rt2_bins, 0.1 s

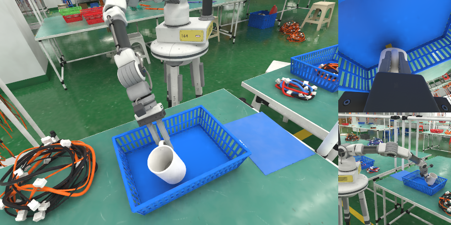R 691 168 79, 30 47 -83, -37 86 35, 14. Camera 1003 325 510, -71 -31 -64, -33 94 -8

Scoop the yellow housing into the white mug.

0 117 138 128 128 128 128 255
